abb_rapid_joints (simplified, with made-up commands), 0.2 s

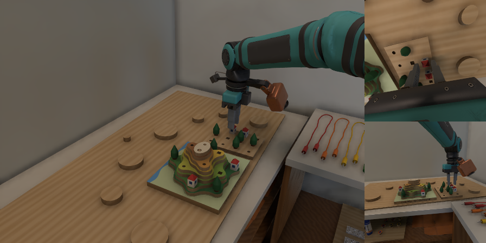R joints 16 19 90 0 70 138, 803 -211 20, 0 0 -100, 44 -90 0, 30. Camera 184 407 503, 73 -49 -49, -56 -83 -1
MoveAbsJ [15.9,19.0,90.4,0.0,70.5,138.2], v10, fine, tool0;
g_MoveTo 29.9;

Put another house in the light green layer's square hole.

MoveAbsJ [15.9,19.4,91.2,0.0,69.3,138.3], v60, fine, tool0;
